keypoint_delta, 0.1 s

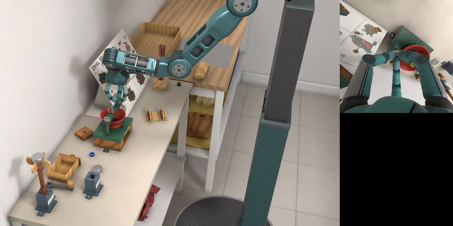R -183 1061 1576, -1 100 -1, -19 -1 -98, 14, tips 0 -16 152, 13 8 152, -13 7 152. Base. Camera 1229, 2 58 81, 100 -4 0

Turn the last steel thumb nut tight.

R498501499517500499488500502t500500500i500500501m500500501 B500500500
